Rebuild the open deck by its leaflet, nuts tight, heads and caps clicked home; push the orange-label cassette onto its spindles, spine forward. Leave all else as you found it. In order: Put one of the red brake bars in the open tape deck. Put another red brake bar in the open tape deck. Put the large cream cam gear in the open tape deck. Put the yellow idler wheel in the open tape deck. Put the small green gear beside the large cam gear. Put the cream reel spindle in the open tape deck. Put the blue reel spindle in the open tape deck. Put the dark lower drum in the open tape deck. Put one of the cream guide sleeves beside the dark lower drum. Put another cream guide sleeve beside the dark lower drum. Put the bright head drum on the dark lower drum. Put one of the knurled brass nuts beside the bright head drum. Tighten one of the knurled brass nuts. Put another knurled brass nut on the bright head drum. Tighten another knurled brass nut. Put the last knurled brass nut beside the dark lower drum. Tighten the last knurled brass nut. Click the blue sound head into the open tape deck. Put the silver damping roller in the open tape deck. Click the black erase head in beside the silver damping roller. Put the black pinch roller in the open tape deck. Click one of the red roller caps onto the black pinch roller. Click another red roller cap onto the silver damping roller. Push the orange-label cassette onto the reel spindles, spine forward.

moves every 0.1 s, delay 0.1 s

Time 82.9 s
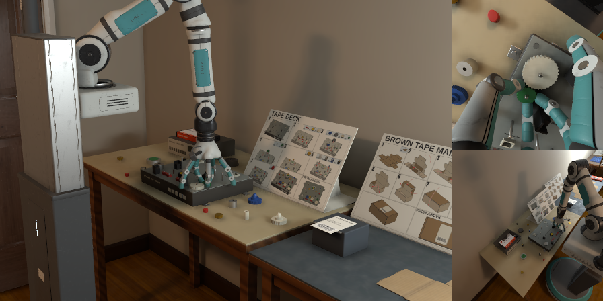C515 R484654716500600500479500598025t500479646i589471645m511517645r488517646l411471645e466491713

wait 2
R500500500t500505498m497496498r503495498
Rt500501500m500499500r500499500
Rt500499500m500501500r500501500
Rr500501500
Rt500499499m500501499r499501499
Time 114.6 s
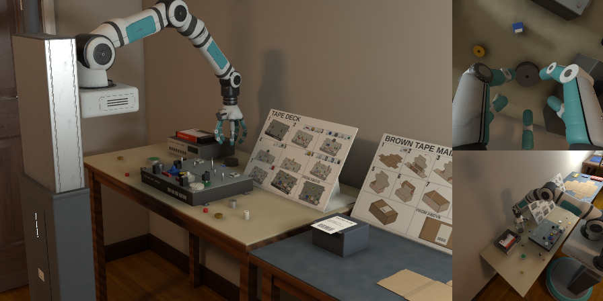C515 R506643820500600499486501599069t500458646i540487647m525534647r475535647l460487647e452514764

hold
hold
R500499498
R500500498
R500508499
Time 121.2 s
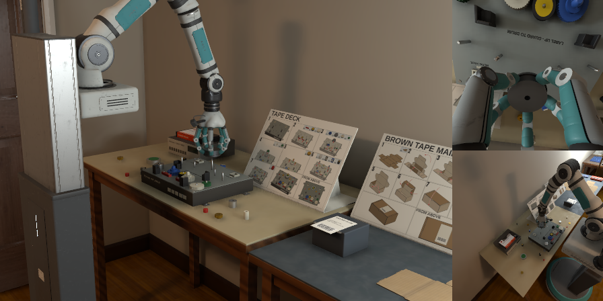C515 R488637763500600500507500600052t500466646i532490647m519527646r479529646l468490646e450483738

R499504499
R499504499
R500504499
R500504499
R499504499
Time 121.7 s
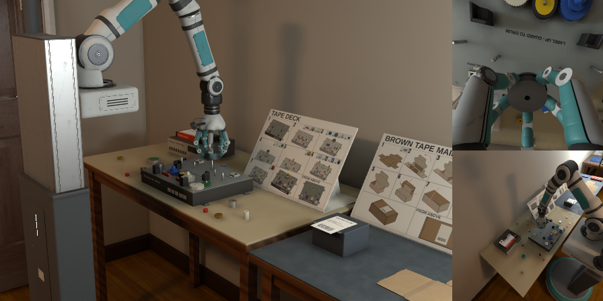C515 R488640763500600500507500600052t500466646i532490647m519527646r479529646l468490646e452485739

R499504499
R500505499
R500505499
R500504499
R500504499
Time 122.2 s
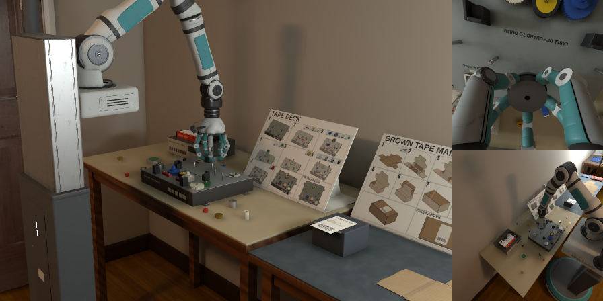C515 R488644763500600500507500600052t500466646i532490647m519527646r479529646l468490646e453488740

R500504499
R500504499
R500504499
R499504499
R499505499
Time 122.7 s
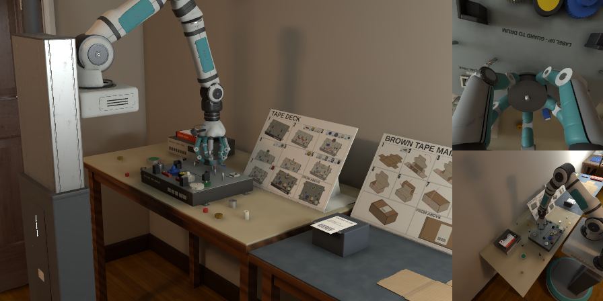C515 R488646763500600500507500600052t500466646i532490647m519527646r479529646l468490646e455490741

R500505499501500500500
R500504499
R500504499
R500504499
R500504499
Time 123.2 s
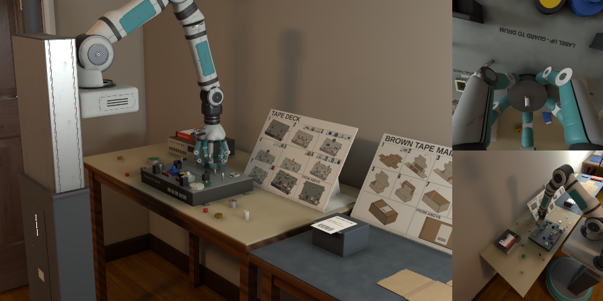C515 R488650763500600500507500600052t500466646i532490647m519527646r479529646l468490646e456492742

R499504499
R499505499
R500503499
R500501499
hold
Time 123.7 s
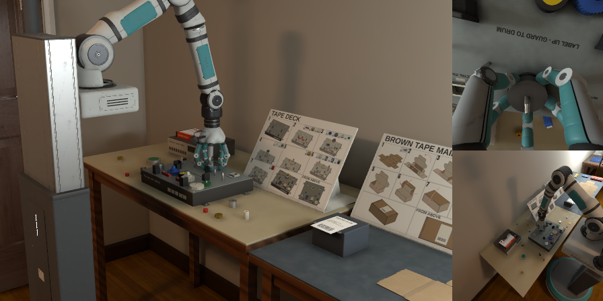C515 R488652763500600500507500600052t500466646i532489647m519527646r479529646l468490646e457494743

hold
R500499499
hold
Ri482507493m490484492r513485492l519504492
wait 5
Rt500510497i486506495m492488495r510488495l514503495
Rt500503499i495502499m497496499r503496499l505501499
Rt500499500i501500500m500501500r500501500l499500500
hold
Rt500499500m500500499r500501500
Ri501500500m501500500l499500500
Rt500497500i503499500m502502500r498502500l497499500
Rt500494500i506498500m504505500r496504500l494498500
Rt500495500l496498500
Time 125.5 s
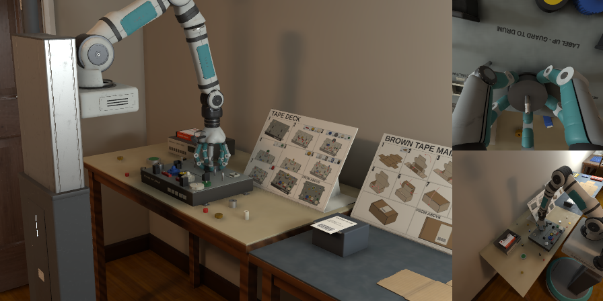C515 R488652763500600500507500600057t500463647i535488647m521528647r478531647l465489647e457494743

Rt500498500i502499500r499501500
R499498499
R499492498
R500485498
R501481496i500501499
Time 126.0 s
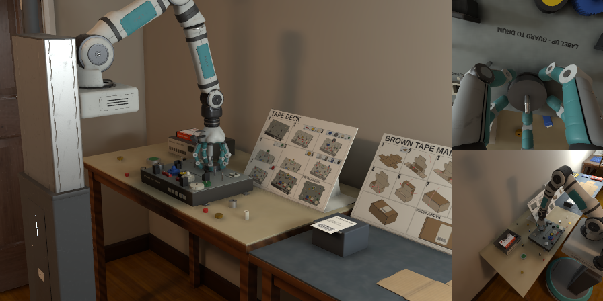C515 R488651763500600500507500600066t500459647i539487647m524533646r476533647l462488647e457493742

R502480493
R503480490
R503482488
R504486485
R505488482
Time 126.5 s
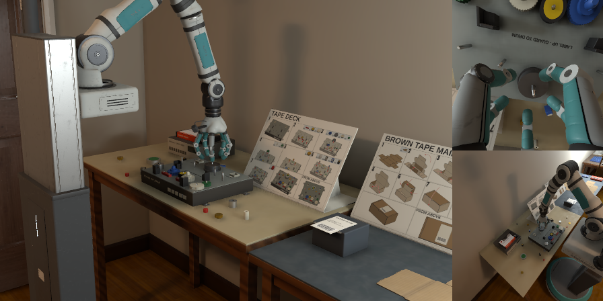C515 R489641759500600501507499600066t500459647i539488646m525533646r476533647l462488647e453485737

R506490480
R506493477
R508496473
R510498467
R512499460
